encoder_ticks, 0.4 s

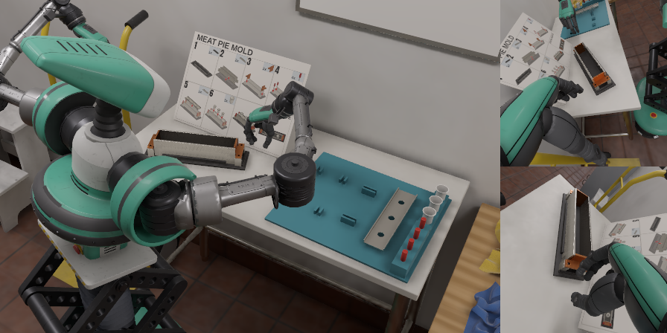R joints 102 29 -89 80 125 -73 -64, 511 -5 108, 2 3 -100, -34 94 2, 26, tips 15 27 125, 24 68 125, 6 68 125, -10 40 66, -22 39 59. L joints 107 117 -70 105 134 -105 -43, 245 461 229, -19 -15 -97, -62 78 0, 96, tips 15 12 123, 21 -106 124, 4 -106 125, -13 -107 122, -28 -104 102. Torso joints 215. Base. Camera -377 -1020 1105, 50 59 -63, 77 -63 2
3206,2383,1040,2957,3467,1220,1318,26,15,27,125,24,68,125,6,68,125,-10,40,66,-22,39,59,3267,3379,1248,3245,3572,853,1555,96,15,12,123,21,-106,124,4,-106,125,-13,-107,122,-28,-104,102,215,0,0,2048

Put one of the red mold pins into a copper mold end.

3225,2516,1013,3024,3439,1293,1433,26,15,26,125,24,68,125,6,68,125,-10,40,65,-21,39,59,3267,3378,1247,3245,3571,854,1555,96,15,12,123,21,-106,124,4,-106,125,-13,-107,122,-28,-104,102,215,0,0,2048
